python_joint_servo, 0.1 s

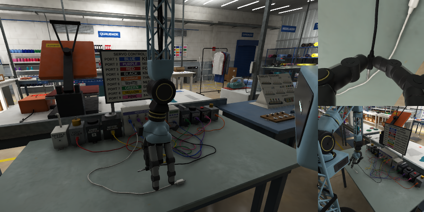R joints -2 51 1 130 -54 -9 -102, 529 64 76, 7 15 -99, -93 37 -1, 6, tips 0 -16 175, 30 95 176, 0 12 177, -30 99 175. Torso joints 714. Camera 196 412 451, 61 -73 -30, -77 -64 -1
arm.servo_j([-0.031, 0.899, 0.023, 2.263, -0.936, -0.155, -1.784])
arm.gripper.move(0.006)
arm.move_thumb(0.000, -0.016, 0.175)
arm.move_index(0.030, 0.095, 0.176)
arm.move_middle(0.000, 0.012, 0.177)
arm.move_ring(-0.030, 0.099, 0.175)
torso.move(0.714)

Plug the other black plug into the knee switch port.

arm.servo_j([0.075, 0.874, 0.155, 2.182, -0.887, -0.010, -1.647])
arm.gripper.move(0.000)
arm.move_thumb(0.000, 0.010, 0.161)
arm.move_index(0.030, 0.095, 0.175)
arm.move_middle(0.000, -0.025, 0.154)
arm.move_ring(-0.030, 0.098, 0.175)
